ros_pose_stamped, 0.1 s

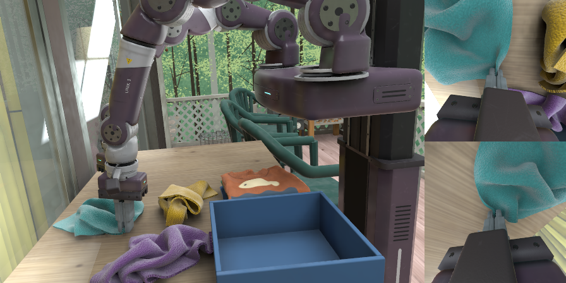R 547 -77 15, 7 6 -100, 74 67 9, 6. L 495 107 15, 9 -1 -100, -98 20 -9, 5. Base. Camera 321 790 373, -5 -96 -26, -99 7 -8
right_pose: {position: {x: 0.5470, y: -0.0773, z: 0.0151}, orientation: {x: 0.407, y: 0.913, z: 0.039, w: 0.018}}
right_gripper: {position: 0.0055}
left_pose: {position: {x: 0.4954, y: 0.1067, z: 0.0147}, orientation: {x: -0.631, y: 0.774, z: -0.033, w: 0.029}}
left_gripper: {position: 0.0048}
base: {forward: 0.0000, left: 0.0000, turn_left: 0.000}

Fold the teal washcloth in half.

right_pose: {position: {x: 0.5489, y: -0.0757, z: 0.0125}, orientation: {x: 0.407, y: 0.913, z: 0.038, w: 0.018}}
left_pose: {position: {x: 0.4966, y: 0.1069, z: 0.0122}, orientation: {x: -0.632, y: 0.774, z: -0.032, w: 0.028}}
left_gripper: {position: 0.0052}
base: {forward: -0.0001, left: 0.0001, turn_left: 0.000}
